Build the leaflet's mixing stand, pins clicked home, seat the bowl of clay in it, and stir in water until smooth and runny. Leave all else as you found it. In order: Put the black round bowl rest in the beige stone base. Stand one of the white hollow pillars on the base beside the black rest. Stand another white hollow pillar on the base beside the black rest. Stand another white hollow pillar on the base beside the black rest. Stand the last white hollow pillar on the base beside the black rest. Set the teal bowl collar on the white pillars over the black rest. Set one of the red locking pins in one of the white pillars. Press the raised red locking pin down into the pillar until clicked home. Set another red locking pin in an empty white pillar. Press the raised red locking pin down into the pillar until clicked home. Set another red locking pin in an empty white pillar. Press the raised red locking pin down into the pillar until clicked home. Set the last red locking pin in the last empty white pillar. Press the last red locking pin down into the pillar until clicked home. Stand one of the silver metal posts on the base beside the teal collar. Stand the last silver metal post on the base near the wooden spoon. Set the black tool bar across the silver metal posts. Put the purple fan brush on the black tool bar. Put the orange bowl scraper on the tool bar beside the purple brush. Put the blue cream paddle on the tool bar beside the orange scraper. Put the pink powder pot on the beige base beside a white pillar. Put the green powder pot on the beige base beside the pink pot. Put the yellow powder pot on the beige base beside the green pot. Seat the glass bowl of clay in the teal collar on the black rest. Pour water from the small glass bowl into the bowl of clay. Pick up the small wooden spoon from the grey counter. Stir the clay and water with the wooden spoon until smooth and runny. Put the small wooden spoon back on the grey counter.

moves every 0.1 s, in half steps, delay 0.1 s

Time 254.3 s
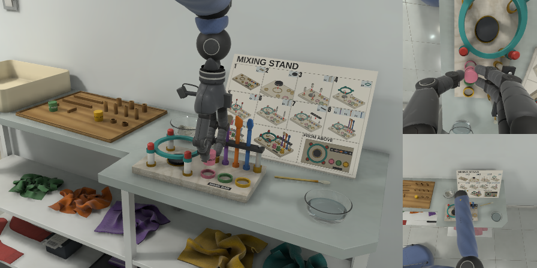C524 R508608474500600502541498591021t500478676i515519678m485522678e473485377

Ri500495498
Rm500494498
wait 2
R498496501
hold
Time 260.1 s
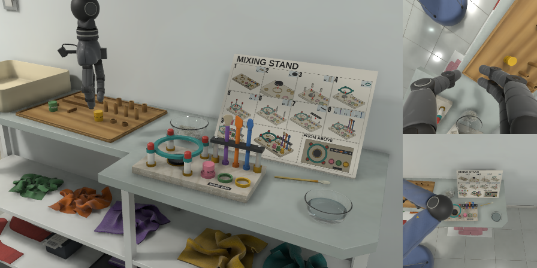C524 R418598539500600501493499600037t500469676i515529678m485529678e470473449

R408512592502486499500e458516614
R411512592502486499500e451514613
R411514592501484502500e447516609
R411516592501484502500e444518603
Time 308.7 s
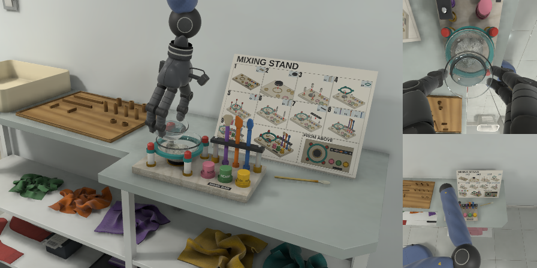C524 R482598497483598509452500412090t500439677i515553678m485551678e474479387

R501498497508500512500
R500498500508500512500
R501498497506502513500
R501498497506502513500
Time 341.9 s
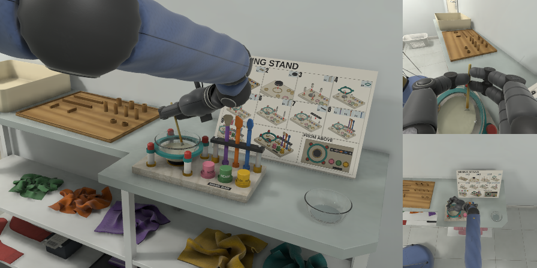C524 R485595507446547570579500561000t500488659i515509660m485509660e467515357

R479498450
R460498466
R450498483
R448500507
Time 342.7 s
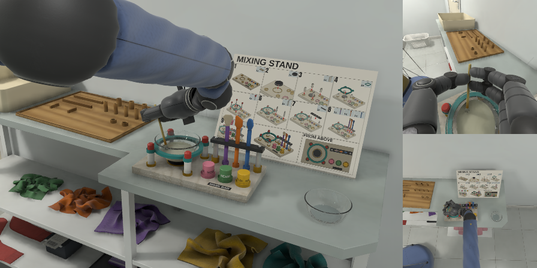C524 R473596505446547570579500561000t500488659i515509660m485509660e463515349

R529496533
R539496513
R540496495
R531496477
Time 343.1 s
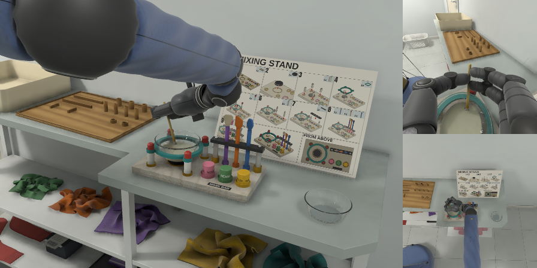C524 R480596510446547570579500561000t500488659i515509660m485509660e467515356

R520496467
R501496460
R485496463
R469498472
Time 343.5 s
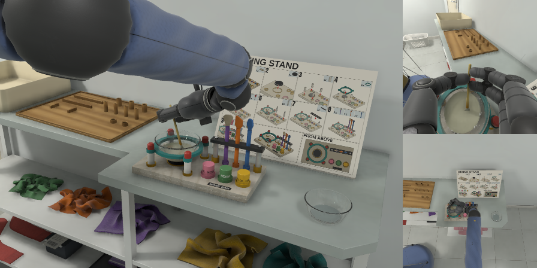C524 R483596502446547570579500561000t500488659i515509660m485509660e465514351

R459498488
R460496505e497500493
R468496522e504496509
R479498532e510502522
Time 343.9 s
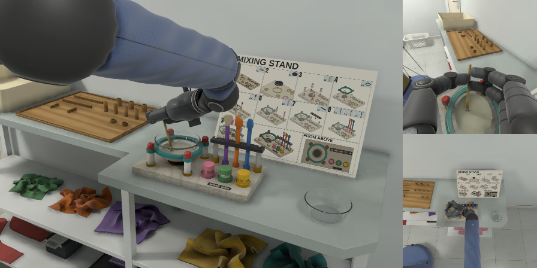C524 R476596501446547570579500561000t500488659i515509660m485509660e463514348

R494498534
R509498529
R521496521
R525496510
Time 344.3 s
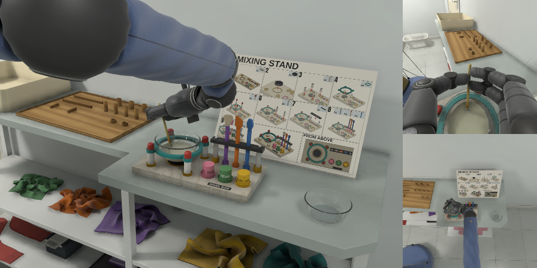C524 R477596508446547570579500561000t500488659i515509660m485509660e465515353

R527496496
R519496484
R510496475
R499496474
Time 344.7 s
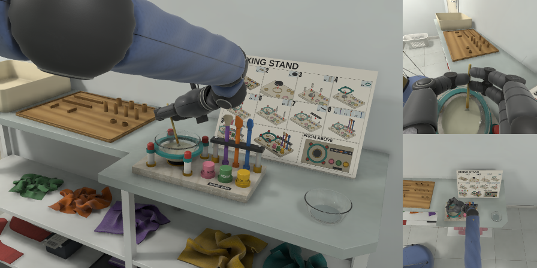C524 R482596506446547570579500561000t500488659i515509660m485509660e466515355

R489496476
R479498483
R474498492
R473496504
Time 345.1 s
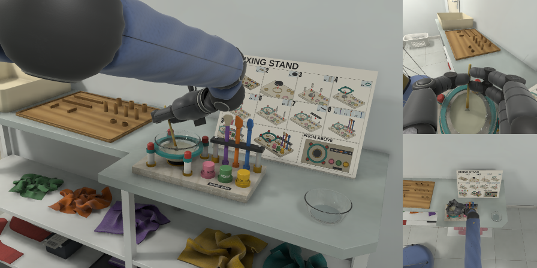C524 R479596502446547570579500561000t500488659i515509660m485509660e464514350

R477496513
R487498519
R495498522
R504498518e509498520
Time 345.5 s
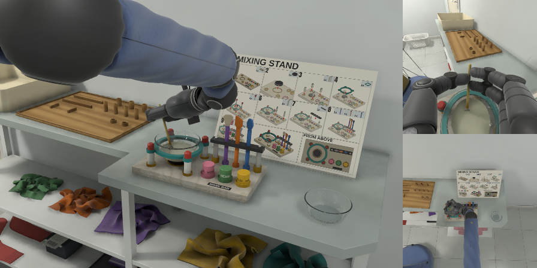C524 R477596505446547570579500561000t500488659i515509660m485509660e464515351

R510498513
R515496504
R514496498
R509496491
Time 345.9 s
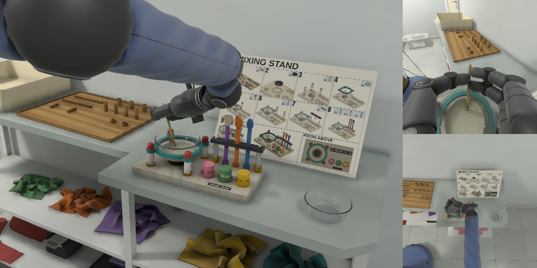C524 R480596507446547570579500561000t500488659i515509660m485509660e466514354

R503498488
R500498491
hold
hold
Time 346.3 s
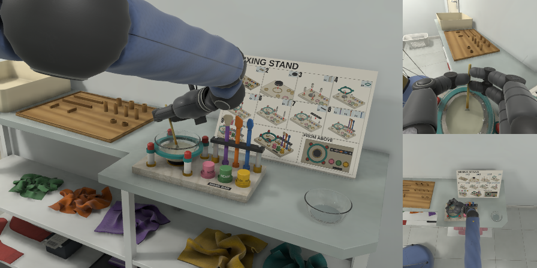C524 R481596505446547570579500561000t500488659i515509660m485509660e465514353

R497496499
R497496499
hold
R496496497
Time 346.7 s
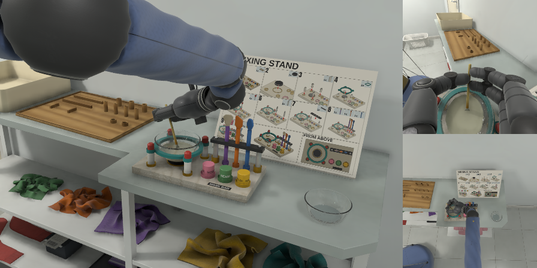C524 R481596505446547570579500561000t500488659i515509660m485509660e465514353

R495498489
R491498485
R482496486
R478496495
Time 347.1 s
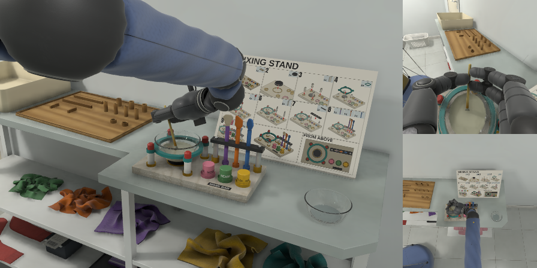C524 R480596503446547570579500561000t500488659i515509660m485509660e465514351

R476496505
R480496514
R487496524
R497496528
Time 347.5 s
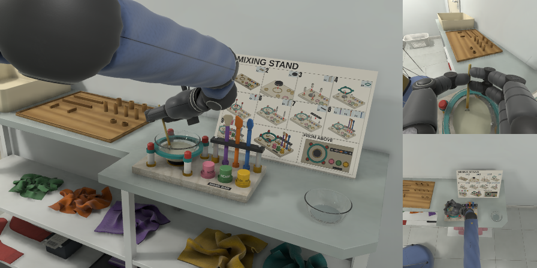C524 R476596504446547570579500561000t500488659i515509660m485509660e464515350

R510498526
R520498519
R528498507e510496522
R529496491
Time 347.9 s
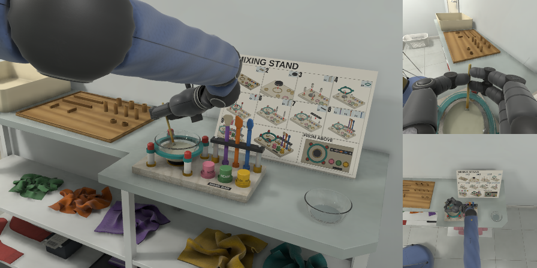C524 R480596509446547570579500561000t500488659i515509660m485509660e467515356

R525494477
R511496466
R495496460
R479498465
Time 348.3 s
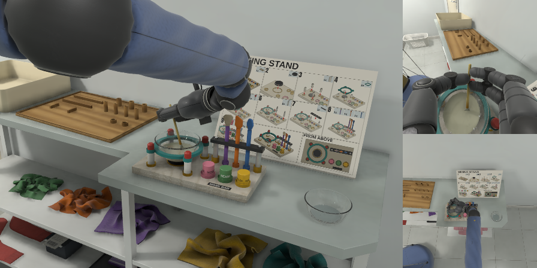C524 R483596503446547570579500561000t500488659i515509660m485509660e465514352

R465498477
R457498493
R455496512
R463496530
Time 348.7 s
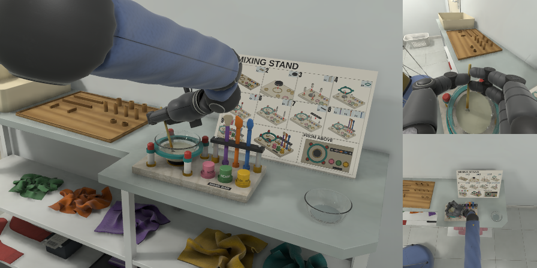C524 R476596501446547570579500561000t500488659i515509660m485509660e463514348

R480496542e514502529
R500498547
R520496543
R537496527
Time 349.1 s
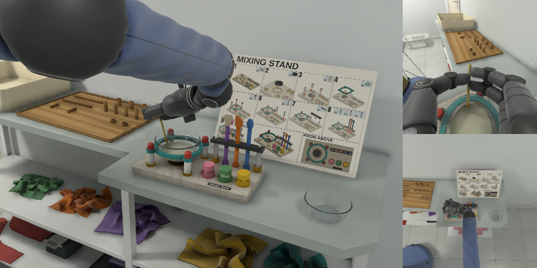C524 R476596509446547570579500561000t500488659i515509660m485509660e466515355

R545494507
R544494486
R535494466
R517496452
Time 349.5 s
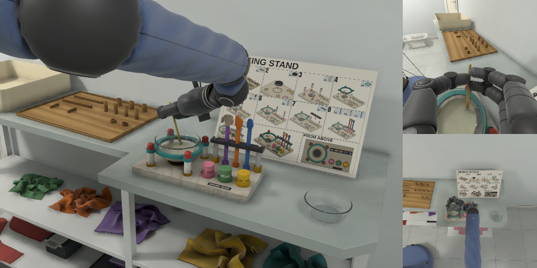C524 R484595509446547570579500561000t500488659i515509660m485509660e467515357

R494496445
R471496452e481492458
R452496467e480494461
R441496492e489496476
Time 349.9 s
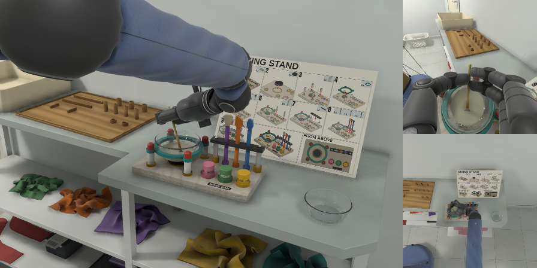C524 R481595498447547570579500561000t500488659i515509660m485509660e463513348

R442496518e496502495
R457496540
R475496556
R501496559
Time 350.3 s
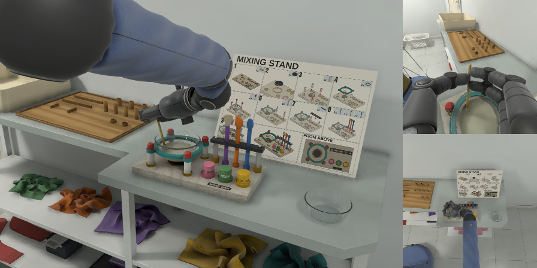C524 R472595505446547570579500561000t500488659i515509660m485509660e464514350

R526496552
R547494533
R557494509
R556492483
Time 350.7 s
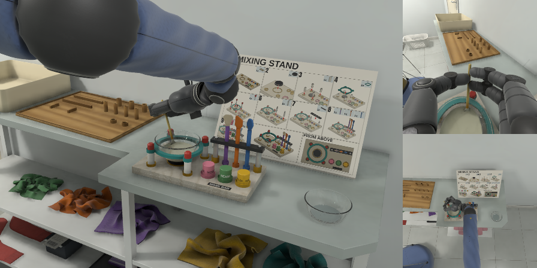C524 R479595512446547570579500561000t500488659i515509660m485509660e467515357

R544494457e498488492
R520494440
R492494435
R464494446
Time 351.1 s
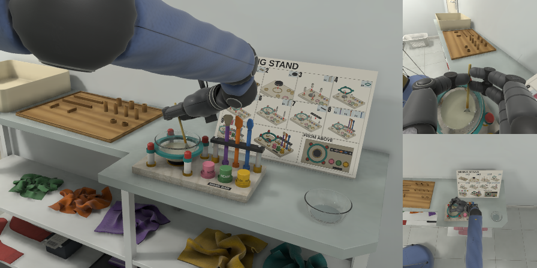C524 R486594501446547570579500561000t500488659i515509660m485509660e465512352

R444496465
R434496491
R434498520
R450498545
